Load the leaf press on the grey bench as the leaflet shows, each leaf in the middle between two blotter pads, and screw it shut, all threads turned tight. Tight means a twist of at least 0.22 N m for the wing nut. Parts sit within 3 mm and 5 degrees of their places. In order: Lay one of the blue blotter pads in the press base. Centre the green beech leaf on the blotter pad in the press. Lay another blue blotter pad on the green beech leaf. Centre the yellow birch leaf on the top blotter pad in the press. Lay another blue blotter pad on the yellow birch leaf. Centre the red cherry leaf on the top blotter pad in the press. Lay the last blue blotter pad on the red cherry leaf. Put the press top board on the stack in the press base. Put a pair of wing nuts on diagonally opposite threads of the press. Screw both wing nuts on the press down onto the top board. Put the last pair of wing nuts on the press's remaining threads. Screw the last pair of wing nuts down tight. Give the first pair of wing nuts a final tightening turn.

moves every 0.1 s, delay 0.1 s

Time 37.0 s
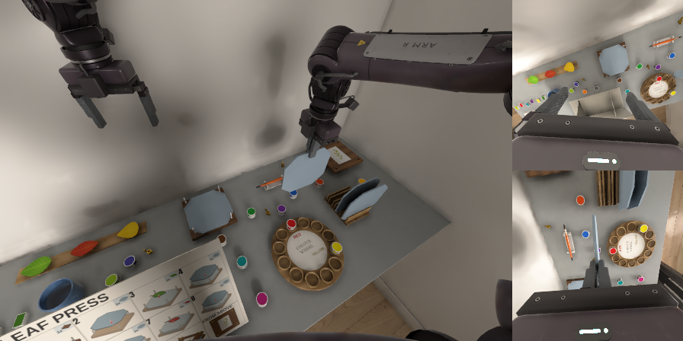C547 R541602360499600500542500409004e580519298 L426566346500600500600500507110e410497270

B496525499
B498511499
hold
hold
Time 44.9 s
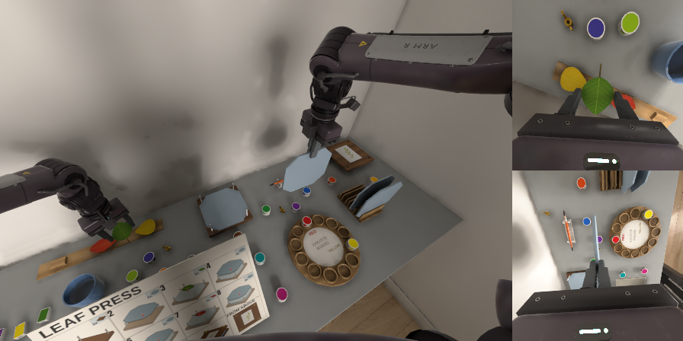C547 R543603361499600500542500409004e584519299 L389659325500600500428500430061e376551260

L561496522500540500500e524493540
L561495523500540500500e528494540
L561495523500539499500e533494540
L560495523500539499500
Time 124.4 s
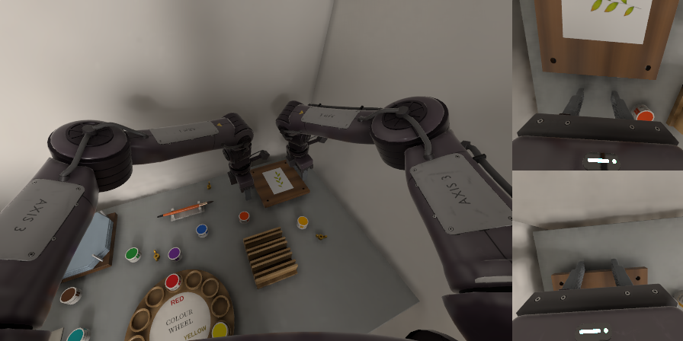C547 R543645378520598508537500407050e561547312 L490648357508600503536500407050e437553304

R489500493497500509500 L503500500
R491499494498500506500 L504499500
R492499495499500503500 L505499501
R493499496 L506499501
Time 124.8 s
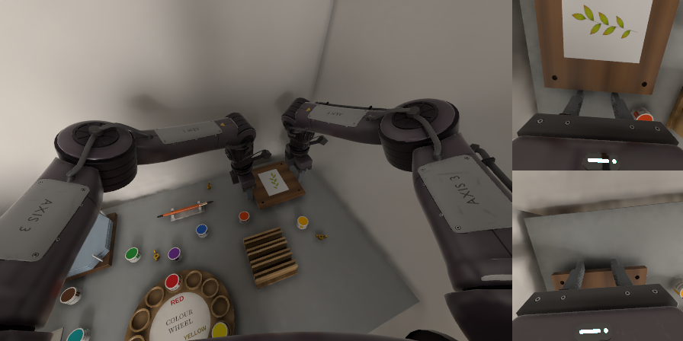C547 R539646377508600503537500407050e564547311 L492648358508600503536500407050e439553304

R491500496 L508499501
R490500495 L509499502501500498500
R490501495
hold
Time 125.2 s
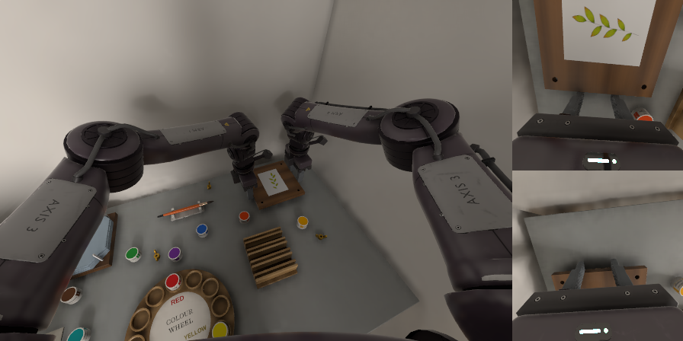C547 R539645377508600503536500407050e564547312 L492648359506600502537500407050e441553305

hold
L510498501
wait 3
R490499495 L510496501
R490495495 L510493501
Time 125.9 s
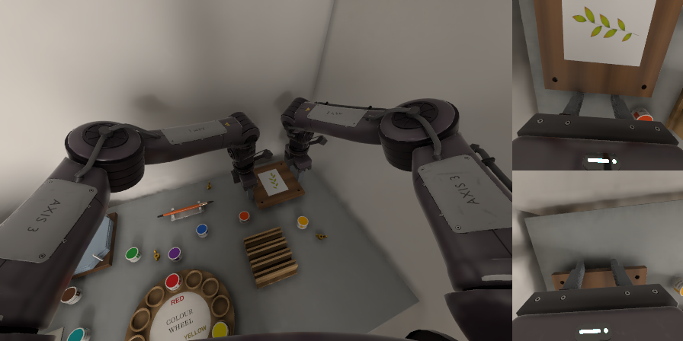C547 R539645377508600504536500407050e564547312 L492648359505600502537500407050e442553305

R490488495 L510485501
R490481495 L509477501
R489475494 L509471501
R490472494 L509469501
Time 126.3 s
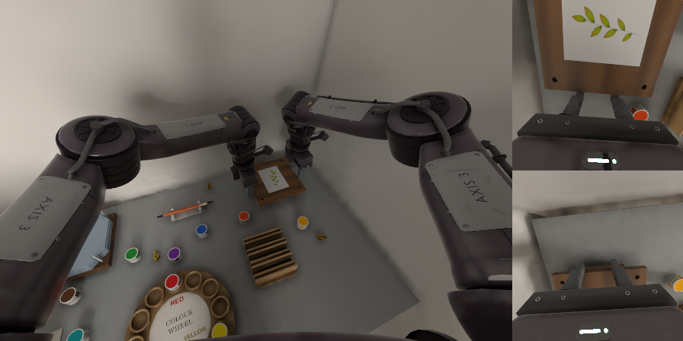C547 R539641376508600504536500407050e565545311 L492644358505600502537500407050e441551304

R490471495 L510468501
R490474495 L510470501e504485499
R489480495 L509476501e505486499
R489487494 L509483501e504490499
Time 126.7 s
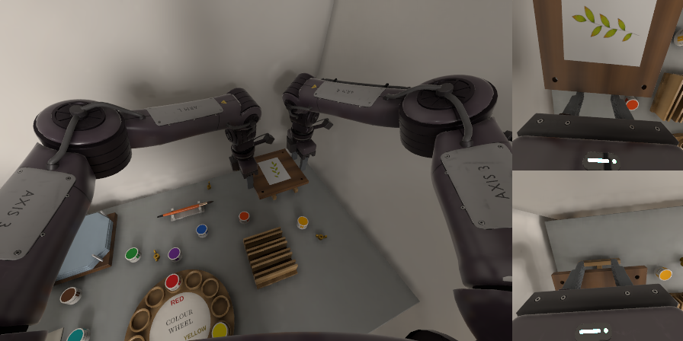C547 R539628376509600504536500407050e567538310 L492631358505600502537500407050e440544304

R489493495 L509490501
R490497495
L510495501
hold
hold
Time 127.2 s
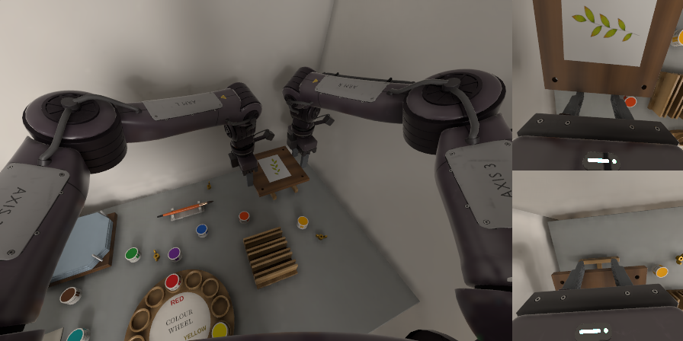C547 R539625376508600504536500407050e567536309 L492629358505600502537500407050e440541303

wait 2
B500501500
B498506500
B496512500
B493519499
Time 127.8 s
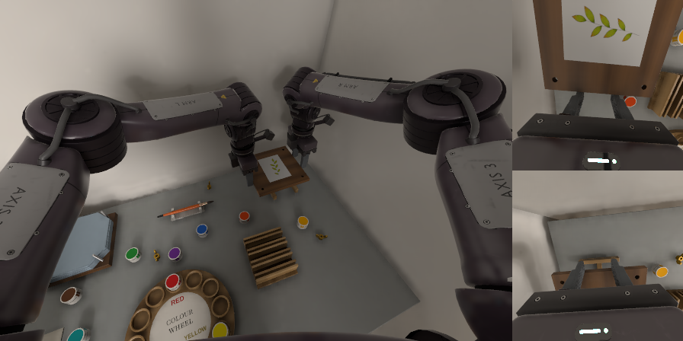C547 R538626376508600504536500407050e566536309 L492629358505600502537500407050e439541303

B491526500
B490532500
B488537500
B486543499
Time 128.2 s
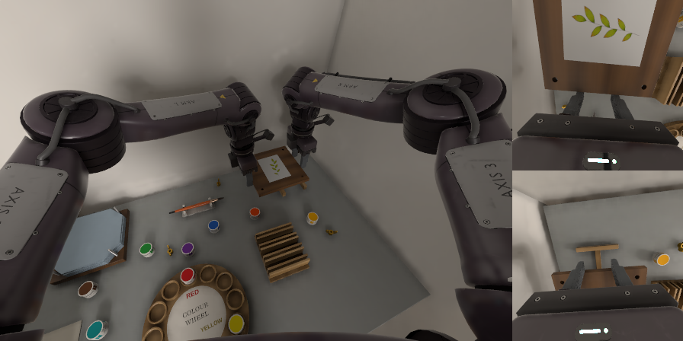C547 R538625376508600504536500407050e564536309 L492629358505600502537500407050e436541303

B484548499
B483552500
B482555500
B481559500
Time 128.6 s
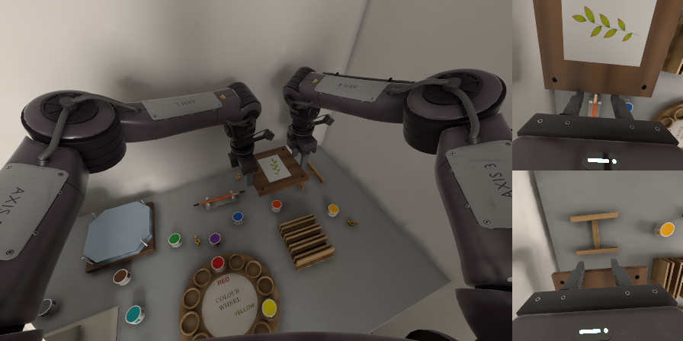C547 R538626376508600504536500407050e566536309 L492629358505600502537500407050e439541303

B479562499
B479564499
B478566499
B478567500
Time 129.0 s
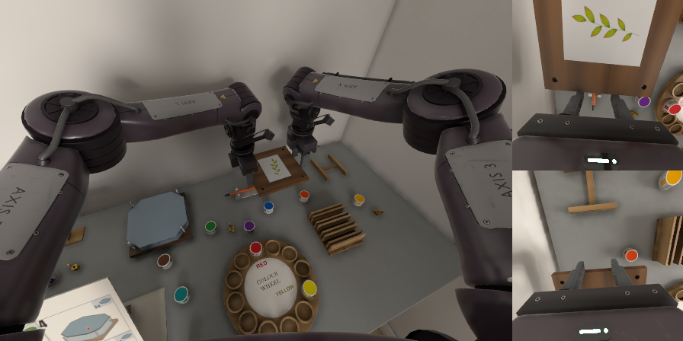C547 R539625376508600504536500407050e567536309 L492629358505600502537500407050e439541303

B478568500
B478568500
B478567499
B478565499
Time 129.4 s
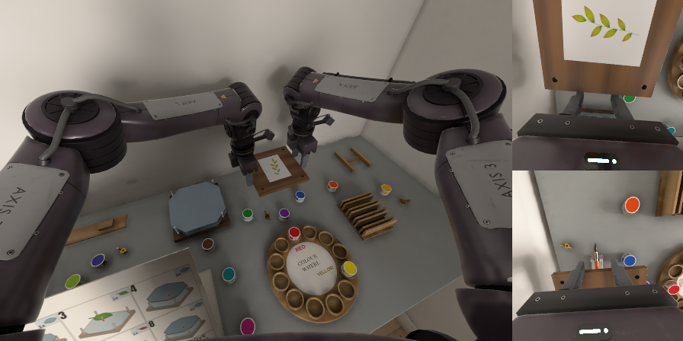C547 R539625376508600504536500407050e563536308 L492629358505600502537500407050e436541302

B479563499
B480561500
B481557500
B482553499
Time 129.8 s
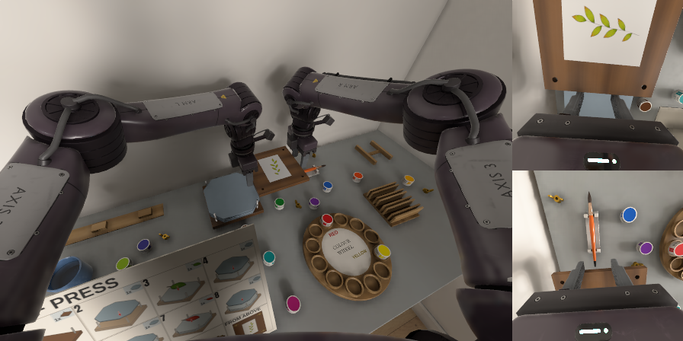C547 R539625376509600504536500407050e567536310 L492629358505600502537500407050e440541304

B484549499
B486545500
B487539500
B489533500
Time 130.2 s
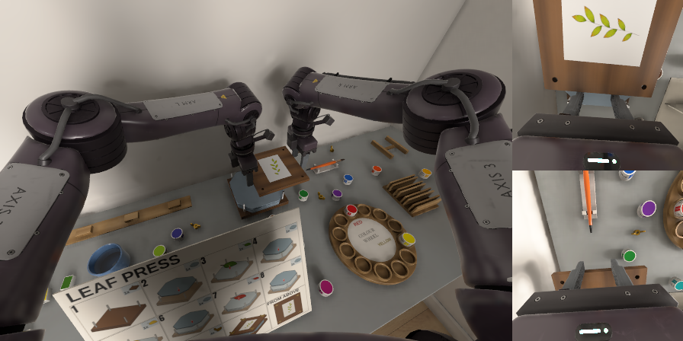C547 R539625376509600504536500407050e567536310 L492629359505600502537500407050e440541304

B491528500
B493522499
B495516499
B497509500
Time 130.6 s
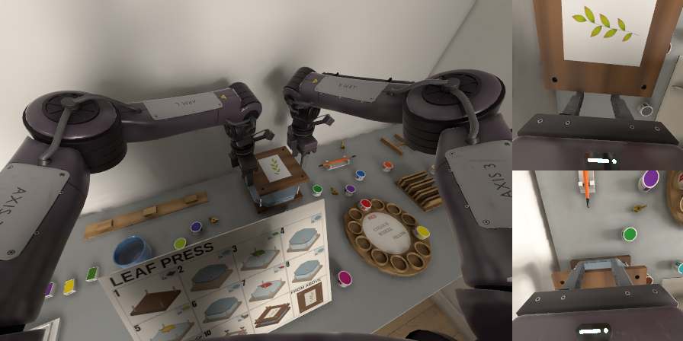C547 R539625376509600504536500407050e567537310 L493629359505600502537500407050e440541304

hold
hold
hold
hold
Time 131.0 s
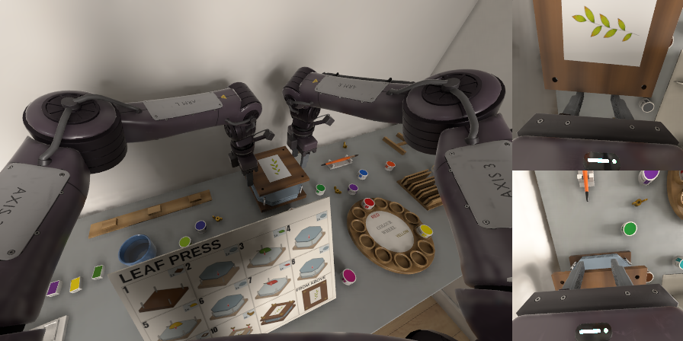C547 R539625376509600504536500407050e567536310 L492629358505600502537500407050e440541304

hold
R489502494 L509498501
R491507494498499503500 L511502501501500497500
R492512495 L513506500
